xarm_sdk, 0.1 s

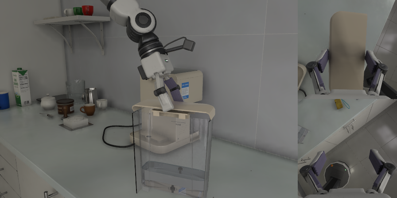R 591 -235 544, 51 25 -82, 29 -95 -11, 96. L 625 400 240, 40 -24 -88, -30 -95 12, 82. Camera 631 -225 403, -11 97 -23, 99 11 -1
right.set_servo_cartesian([591.3, -235.0, 543.7, -172.5, -33.8, 12.9])
right.set_gripper_position(850)
left.set_servo_cartesian([625.0, 399.9, 240.1, 172.1, -26.8, -14.1])
left.set_gripper_position(729)

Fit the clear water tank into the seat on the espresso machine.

right.set_servo_cartesian([591.7, -234.0, 543.6, -172.5, -33.8, 12.9])
left.set_servo_cartesian([625.8, 401.0, 250.5, 172.0, -26.7, -14.1])
left.set_gripper_position(647)
